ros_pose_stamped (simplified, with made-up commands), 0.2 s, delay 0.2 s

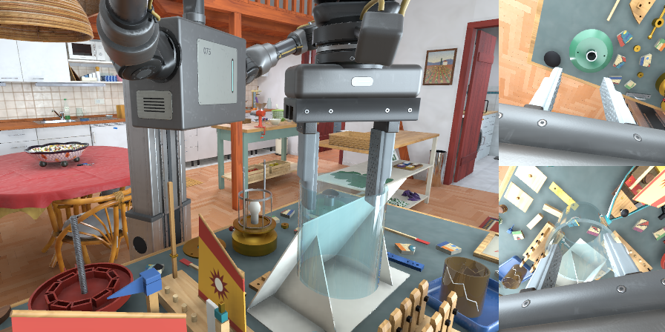R 587 -481 390, 0 0 -100, -84 -54 0, 57. L 479 493 403, 0 0 -100, -22 -98 0, 52. Base. Camera 633 -783 490, -42 87 -24, 90 44 0
right_pose: {position: {x: 0.5874, y: -0.4805, z: 0.3895}, orientation: {x: -0.876, y: 0.482, z: 0.001, w: 0.002}}
right_gripper: {position: 0.0572}
left_pose: {position: {x: 0.4788, y: 0.4927, z: 0.4029}, orientation: {x: 0.994, y: -0.110, z: -0.001, w: 0.000}}
left_gripper: {position: 0.0518}
base: {forward: 0.0000, left: 0.0000, turn_left: 0.000}

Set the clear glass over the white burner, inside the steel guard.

right_pose: {position: {x: 0.5957, y: -0.3804, z: 0.4325}, orientation: {x: -0.935, y: 0.354, z: 0.001, w: 0.000}}
right_gripper: {position: 0.0595}
left_pose: {position: {x: 0.4787, y: 0.4926, z: 0.4027}, orientation: {x: 0.994, y: -0.110, z: -0.002, w: 0.001}}
